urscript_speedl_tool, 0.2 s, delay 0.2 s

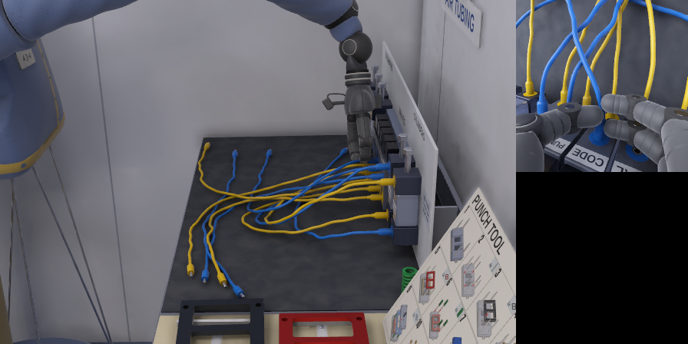R 222 716 1675, 5 93 -36, -1 36 93, 0, tips 0 -10 158, 15 8 160, -15 13 160. Base. Camera 821, -1 40 92, 100 3 0

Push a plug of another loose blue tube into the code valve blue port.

speedl(in_tool([0.004, 0.003, 0.002, 0.00, 0.01, 0.02]), a=5)
rq_move(255)
set_thumb([0.000, 0.000, 0.000])
set_index([0.000, 0.000, 0.000])
set_middle([0.000, 0.000, 0.000])
set_base([0.000, 0.000, 0.00])
